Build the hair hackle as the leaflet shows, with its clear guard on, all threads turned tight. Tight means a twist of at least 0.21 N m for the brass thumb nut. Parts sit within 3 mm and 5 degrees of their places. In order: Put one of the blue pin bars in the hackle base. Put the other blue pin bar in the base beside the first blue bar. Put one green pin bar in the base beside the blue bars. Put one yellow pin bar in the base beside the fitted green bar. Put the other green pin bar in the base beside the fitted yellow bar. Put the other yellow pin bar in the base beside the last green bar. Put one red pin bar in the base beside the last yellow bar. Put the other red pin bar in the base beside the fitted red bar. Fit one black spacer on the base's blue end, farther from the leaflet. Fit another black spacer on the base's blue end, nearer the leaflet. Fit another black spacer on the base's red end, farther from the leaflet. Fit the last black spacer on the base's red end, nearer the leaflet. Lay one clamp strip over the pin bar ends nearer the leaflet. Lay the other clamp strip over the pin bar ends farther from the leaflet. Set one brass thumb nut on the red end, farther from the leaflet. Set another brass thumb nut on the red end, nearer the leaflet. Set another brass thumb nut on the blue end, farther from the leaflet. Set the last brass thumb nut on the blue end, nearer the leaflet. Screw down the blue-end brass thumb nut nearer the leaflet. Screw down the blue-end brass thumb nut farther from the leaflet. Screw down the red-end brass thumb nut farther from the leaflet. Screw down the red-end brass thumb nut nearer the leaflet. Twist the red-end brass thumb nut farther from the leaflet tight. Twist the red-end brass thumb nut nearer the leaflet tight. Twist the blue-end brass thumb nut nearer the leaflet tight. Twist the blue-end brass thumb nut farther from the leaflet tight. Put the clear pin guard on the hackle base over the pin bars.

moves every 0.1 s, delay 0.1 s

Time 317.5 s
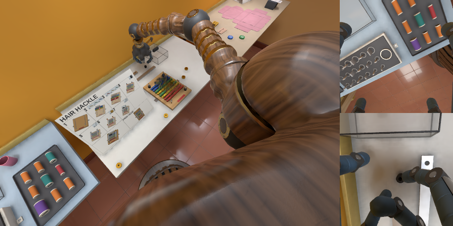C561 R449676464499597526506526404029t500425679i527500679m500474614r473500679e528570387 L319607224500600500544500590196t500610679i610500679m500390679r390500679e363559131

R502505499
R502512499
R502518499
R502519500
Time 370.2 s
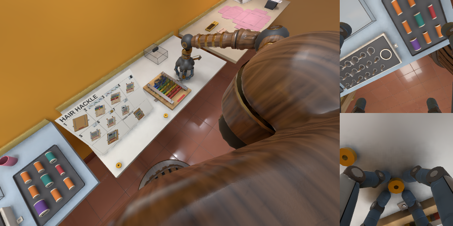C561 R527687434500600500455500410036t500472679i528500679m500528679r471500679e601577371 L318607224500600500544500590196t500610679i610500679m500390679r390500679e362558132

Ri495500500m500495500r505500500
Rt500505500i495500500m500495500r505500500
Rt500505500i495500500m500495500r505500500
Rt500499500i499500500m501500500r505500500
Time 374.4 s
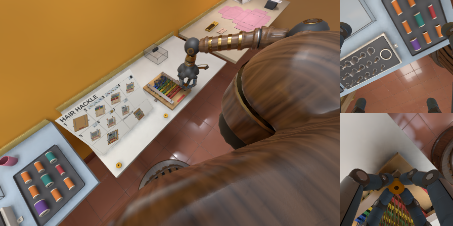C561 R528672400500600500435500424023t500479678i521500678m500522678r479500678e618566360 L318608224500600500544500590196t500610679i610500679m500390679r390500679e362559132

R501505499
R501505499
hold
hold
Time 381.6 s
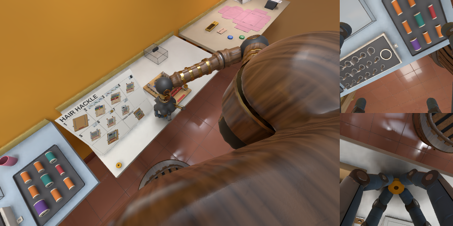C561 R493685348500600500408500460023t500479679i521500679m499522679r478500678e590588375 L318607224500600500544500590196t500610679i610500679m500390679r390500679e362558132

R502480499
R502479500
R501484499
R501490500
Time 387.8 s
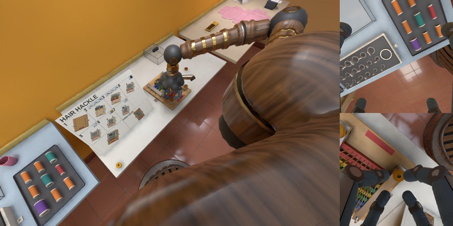C561 R504662374500600500425500434042t500469679i531500679m499531679r470500679e604562371 L318608224500600500544500590196t500610679i610500679m500390679r390500679e362559132

R519499549500517501500
R519500549500517500500
R518500549501517500500
R518500548501517500500e500503501
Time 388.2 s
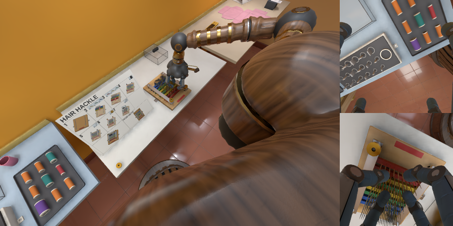C561 R512662395500600499411500455042t500469679i531500679m499531679r470500679e608562368 L318608224500600500544500590196t500610679i610500679m500390679r390500679e362559132

R519500548501517500500e496501503
R518499548501517500500e494501505
R518499548501517500500
R518499548501517500500
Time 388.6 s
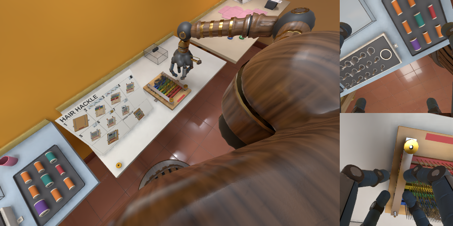C561 R520661417500600499402500480042t500469679i531500679m499531679r470500679e607562368 L318607224500600500544500590196t500610679i610500679m500390679r390500679e362559132

R518499548501517500500
R519500548501517499500e484504510
R518502547501517499500e480504512
R516510545501516500500e480512511
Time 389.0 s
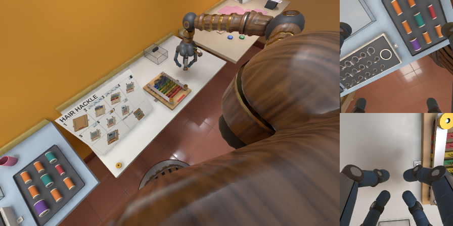C561 R528661439500600499400500506042t500469679i531500679m499531679r470500679e602565371 L318607224500600500544500590196t500610679i610500679m500390679r390500679e362559131

R514521539502514500500e479517511
R510528526502509499500
R506529514501505499500
R503525504501502500500
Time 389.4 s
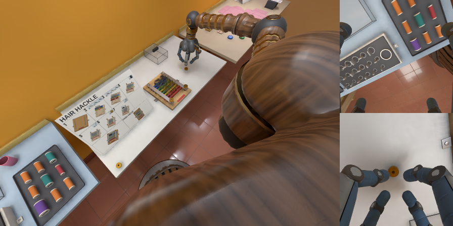C561 R534669456500600499404500527042t500469679i531500679m499531679r470500679e594571375 L318607224500600500544500590196t500610679i610500679m500390679r390500679e362558131

R501516500
R500507499
hold
hold
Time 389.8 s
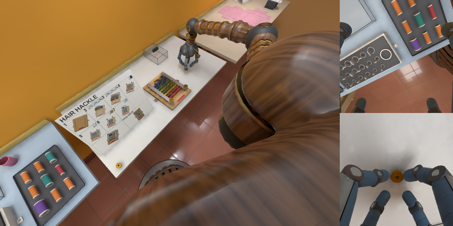C561 R534677458500600499404500529042t500469679i531500679m499531679r470500679e592577376 L319607224500600500544500590196t500610679i610500679m500390679r390500679e362559131

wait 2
R500499499
hold
R500498499
hold
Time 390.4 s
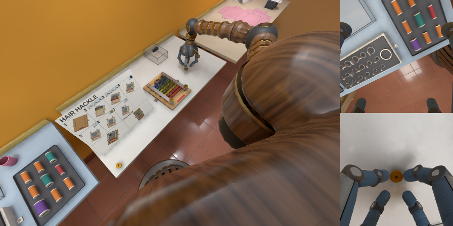C561 R534677458500600500404500529042t500469679i531500679m499531679r470500679e592577376 L319607224500600500544500590196t500610679i610500679m500390679r390500679e362559131

hold
hold
R501506499
R501512499e494506502
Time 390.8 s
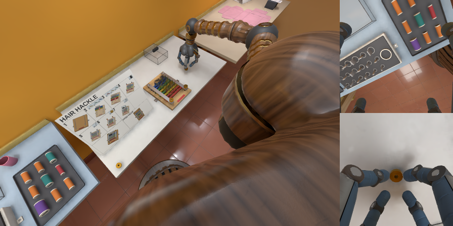C561 R534677458500600500404500529042t500469679i531500679m499531679r470500679e592577376 L319607224500600500544500590196t500610679i610500679m500390679r390500679e362559131

R501517499e493509502
R500519499e493510502
R500517499
R501510500
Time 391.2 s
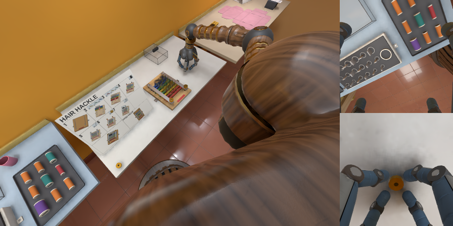C561 R534685457500600500404500528042t500469679i531500679m499531679r470500679e590580376 L319607224500600500544500590196t500610679i610500679m500390679r390500679e362558131

hold
R501501499
hold
Rm501500500
Rt500502500i498500500m501498500r502500500
Rt500504500i496500500m500496500r504500500
Rm500496500
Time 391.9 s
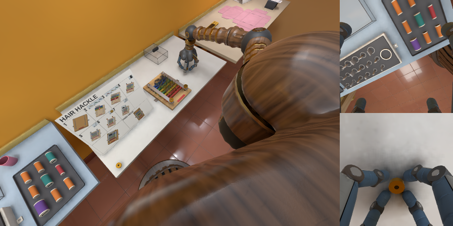C561 R534687458500600500404500529041t500470679i530500679m500530679r470500679e590581376 L318607224500600500544500590196t500610679i610500679m500390679r390500679e362559131

Rt500504500i496500500m500496500r504500500
Rt500504500i496500500m500496500r504500500
Rt500504500i496500500m500496500r504500500
Rt500504500i496500500m500496500r504500500
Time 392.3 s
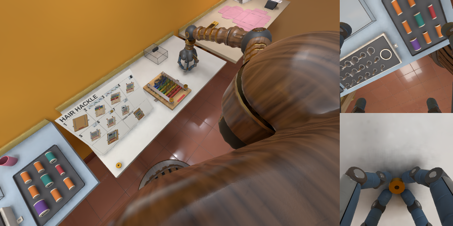C561 R534687458500600500404500529031t500475678i526500679m500526679r475500679e590581376 L318607224500600500544500590196t500610679i610500679m500390679r390500679e362558131

Rt500504500i495500500m500496500r504500500
R500501499t500499500i501500500m500501500r505500500
Rt500503499i495500498m500495498r504500498
Rt500509495i487500493m500487493r512500493
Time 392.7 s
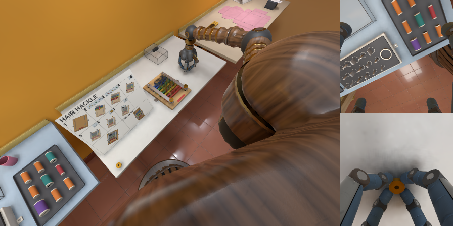C561 R534687458500600500404500529027t500477679i524500679m500524679r478500679e590581376 L318607224500600500544500590196t500610679i610500679m500390679r390500679e362558132

Rt500515492i479500488m500479488r519500488
Rt500515492i478500488m500478488r520500488
Rt500514492m500479488
hold
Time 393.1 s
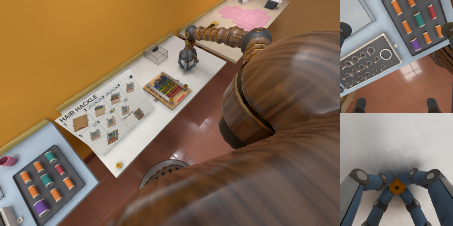C561 R534687458500600500404500529023t500479678i522500678m500522678r480500678e590582376 L318607224500600500544500590196t500610679i610500679m500390679r390500679e362558131

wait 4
Rt500507497i489500495m500489495r510500495
Rt500499500i499500500m500499500r501500500
Ri501500500m500501500r499500500
Rt500498500i502500500m500502500r499500500
Rt500498499i502500499m500502499r498500499
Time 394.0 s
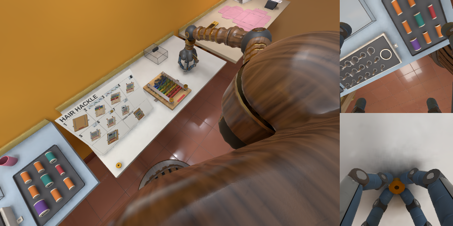C561 R534687458500600500404500529027t500477678i524500679m500523679r478500678e590581376 L318607224500600500544500590196t500610679i610500679m500390679r390500679e362558131

Rt500497500i503500500m500503500r498500500
Rt500493500i507500500m500507500r492500500
Rt500491501i508500501m500508501r491500501
Rt500491501i508500501m500509501r490500501
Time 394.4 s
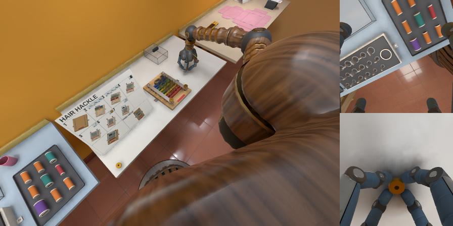C561 R534687458500600500404500529034t500473678i527500678m500527678r474500678e590582376 L319607224500600500544500590196t500610679i610500679m500390679r390500679e362558131

Ri506500501r492500501
Rt500498501i503500501m500503501r496500501
Rt500503499i495500498m500494498r506500498
Rt500509497i486500495m500486495r515500495
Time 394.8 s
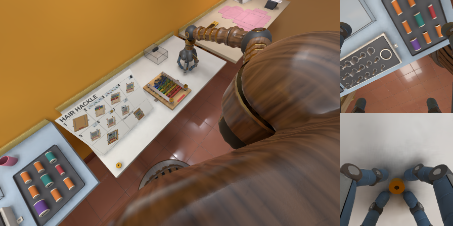C561 R534687458500600500404500529046t500467678i533500678m500533678r467500678e590582376 L319607224500600500544500590196t500610679i610500679m500390679r390500679e362558131

Rt500514494i479500490m500478490r522500490
Rt500512494i482500491r518500491
R501496499t500494504i509501505m500510505r491500505
R501491499t500491505i511501506m500513506r488500506
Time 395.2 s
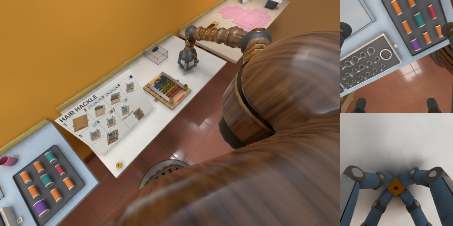C561 R534687458500600500404500529025t500477675i522499674m500521674r478500674e590582376 L319607224500600500544500590196t500610679i610500679m500390679r390500679e362558131

R501484499t500490505i512501506m500514506r487500506
R501479499t500496501i505500502m500505502r494500502
R501480500t500500499i500500499m500499500r500500499
R500486499t500502499
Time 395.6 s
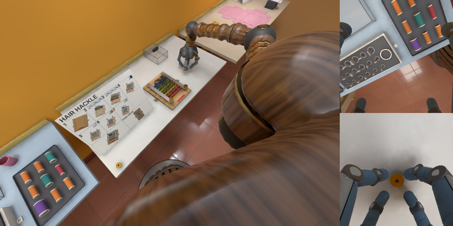C561 R534680458500600500404500529047t500467679i533500680m500533680r467500680e592579376 L319607224500600500544500590196t500610679i610500679m500390679r390500679e362558131

R500492499i498500499m500498499r502500499
R500496500
hold
hold
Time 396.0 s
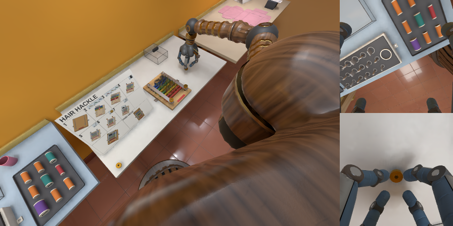C561 R534677458500600500404500529042t500469679i531500679m500531679r469500679e592577376 L319607224500600500544500590196t500610679i610500679m500390679r390500679e362558131

hold
R501505499
R501512499e494504502
R501517499
R500519499
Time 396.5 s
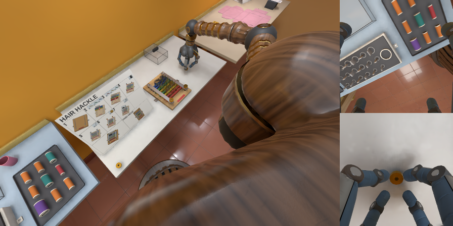C561 R534680458500600500404500529042t500469679i531500679m500531679r469500679e591578376 L319607224500600500544500590196t500610679i610500679m500390679r390500679e362559131

R500516499
R501510499
R501504499
hold
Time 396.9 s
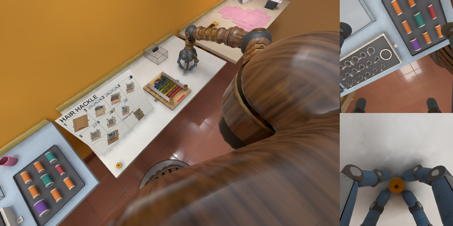C561 R534687458500600500404500528042t500469679i531500679m500531679r469500679e590582376 L319608224500600500544500590196t500610679i610500679m500390679r390500679e362559131

hold
hold
Rt500504500i495500500m500495500r505500500
hold
Rt500505500i495500500m500495500
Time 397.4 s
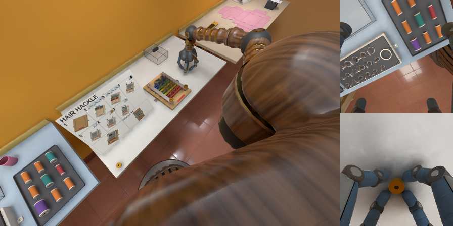C561 R534687458500600500404500529038t500471679i529500679m500529679r471500679e590582376 L319608224500600500544500590196t500610679i610500679m500390679r390500679e362559131

Rt500505500i495500500m500495500r505500500
Ri495500500m500495500r505500500
Rt500504500i495500500m500495500r505500500
Rt500505500i498500500m500495500r505500500
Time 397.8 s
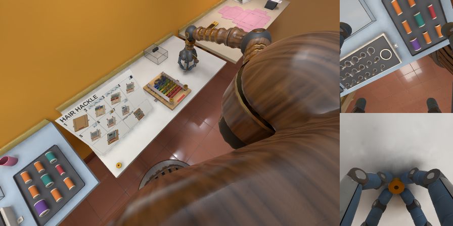C561 R534687458500600500404500529028t500476679i523500679m500523679r476500679e590582376 L318608224500600500544500590196t500610679i610500679m500390679r390500679e362559131

Rt500503499i495500498m500496498r504500498
Rt500508495i487500493m500487493r512500493
Rt500513492i479500488m500479488r520500488
Rt500514492i478500487m500478487r521500488
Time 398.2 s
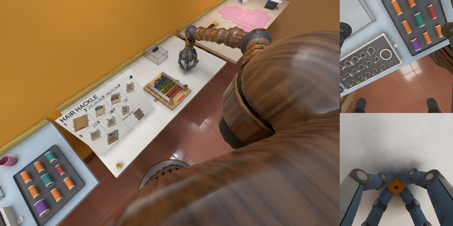C561 R534687458500600500404500529024t500478679i522500679m500522679r478500678e590582376 L318608224500600500544500590196t500610679i610500679m500390679r390500679e362559131

Rm500479488
hold
hold
R501497499
R501492499
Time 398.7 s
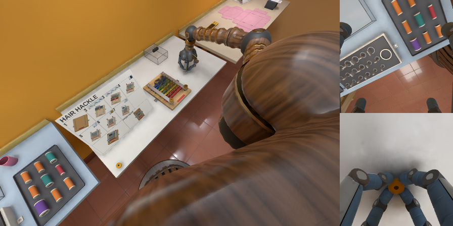C561 R534687458500600500404500528023t500478678i521500678m500521678r479500678e590582376 L319608224500600500544500590196t500610679i610500679m500390679r390500679e362559131

R501486499
R500482499
R500479500e500487502
R500479500
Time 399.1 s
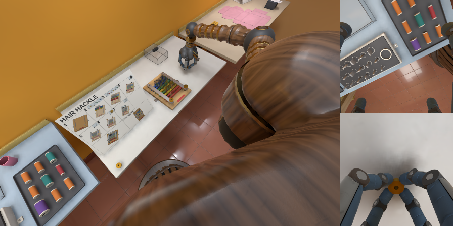C561 R534681458500600500404500529023t500478678i521500678m500521678r479500678e591580376 L319608224500600500544500590196t500610679i610500679m500390679r390500679e362559131

R501484499
R501489499
hold
hold
